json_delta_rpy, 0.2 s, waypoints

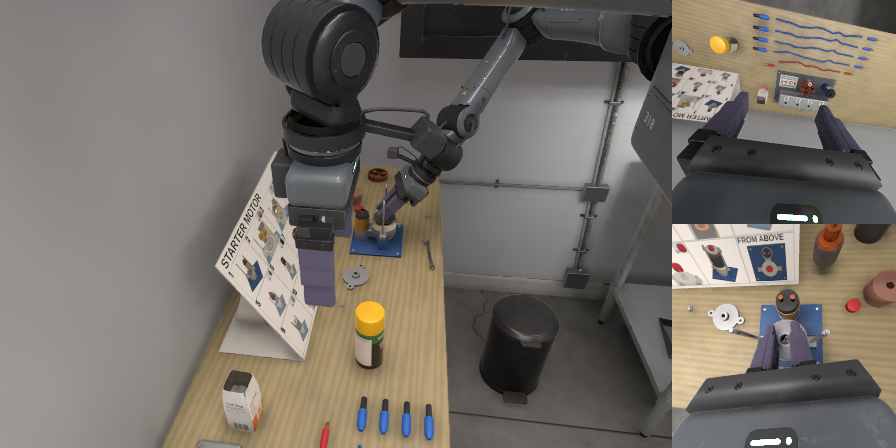R 509 -299 97, 63 12 -77, 20 -98 0, 20. L 518 322 479, 0 0 -100, 0 100 0, 94. Base. Camera 440 679 797, 15 -78 -60, -98 -17 -3

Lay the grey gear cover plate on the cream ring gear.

{"right": {"position": {"x": 0.5, "y": -0.5, "z": -2.7}, "grip": 0.00}, "left": {"position": {"x": 0.0, "y": -0.2, "z": 0.2}}}
